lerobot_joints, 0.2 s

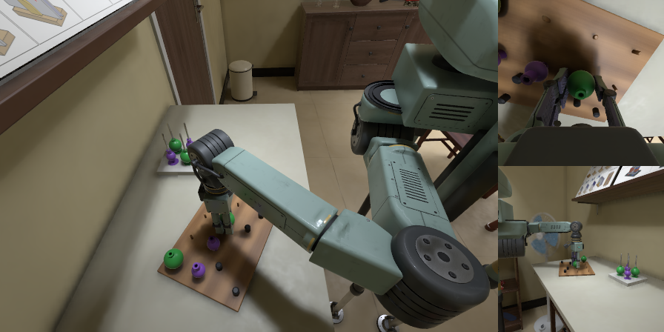R joints -96 98 83 122 80 92 143, 563 226 42, 0 0 -100, 17 -98 0, 43. Torso joints 599. Base. Camera 392 511 583, 22 -65 -72, -96 -28 -4
{"j1.pos": -95.6, "j2.pos": 97.9, "j3.pos": 83.1, "j4.pos": 121.9, "j5.pos": 79.7, "j6.pos": 91.6, "j7.pos": 143.1, "grip.pos": 36, "t1.pos": 599.5, "forward.pos": 0.0, "left.pos": 0.0, "turn_left.pos": 0.0}

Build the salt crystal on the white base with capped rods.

{"j1.pos": -95.2, "j2.pos": 99.5, "j3.pos": 80.4, "j4.pos": 120.9, "j5.pos": 77.0, "j6.pos": 93.2, "j7.pos": 143.0, "grip.pos": 33, "t1.pos": 599.6, "forward.pos": -0.1, "left.pos": 0.0, "turn_left.pos": 0.0}
